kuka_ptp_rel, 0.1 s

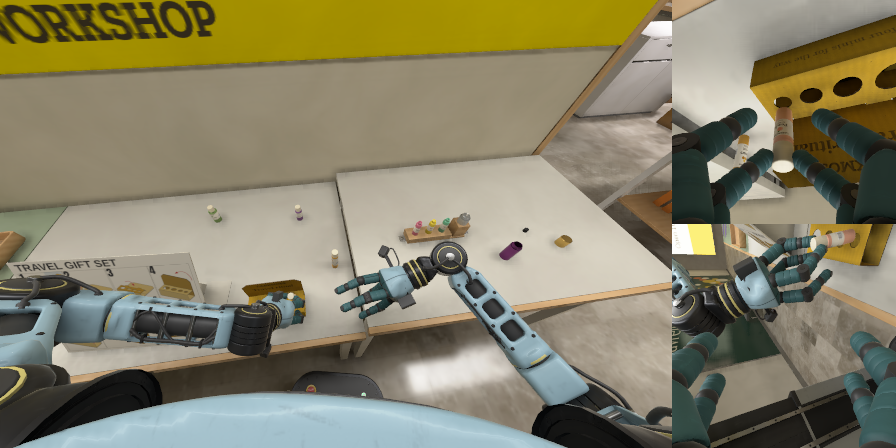R joints 4 33 -27 114 -85 81 -76, 294 -23 1036, -33 85 -41, 15 -38 -91, 99, tips 19 -58 131, 19 58 131, -19 58 131, -19 -58 131. L joints 45 57 -104 134 4 -71 -1, 319 149 913, 49 -7 -87, 15 99 0, 40, tips 19 28 131, 19 -28 131, -19 -16 131, -19 14 130. Torso joints 848. Base. Camera 127 5 1541, 61 4 -79, 7 -100 0

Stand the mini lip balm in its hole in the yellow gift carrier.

R: GRIP(99.8)
L: PTP_REL {A1 -0.37, A2 0.26, A3 -0.12, A4 -0.19, A5 -0.63, A6 0.81, A7 0.40}
L: GRIP(39.8)
